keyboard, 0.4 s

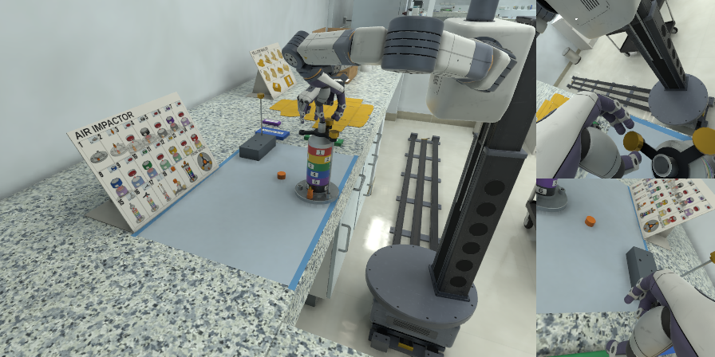R 165 454 1291, 0 100 0, -82 0 -57, 37, tips 15 11 125, 15 82 125, 6 44 74, -10 40 66, -21 39 60. L 181 330 953, 0 100 -1, -89 0 -46, 31, tips 15 -24 124, 24 -70 125, 6 -70 125, -10 -41 63, -22 -40 56. Base. Camera 567, 0 49 87, 100 0 0

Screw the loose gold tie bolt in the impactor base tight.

R> x1 L> q46 ring 0 0 2 little 0 0 1
